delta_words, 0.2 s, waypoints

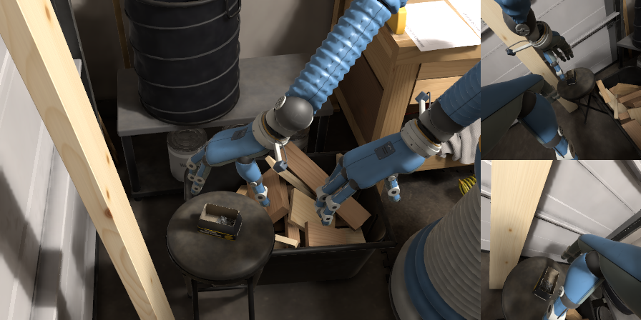R -23 1009 887, 1 100 0, -96 1 29, 154, tips 27 -17 196, 37 165 199, 7 168 200, -22 169 194. L 292 975 834, 0 100 0, 99 -1 16, 154, tips 26 17 196, 37 -167 198, 7 -168 200, -22 -169 194. Camera 1318, 0 71 70, 100 0 0

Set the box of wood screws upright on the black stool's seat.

done
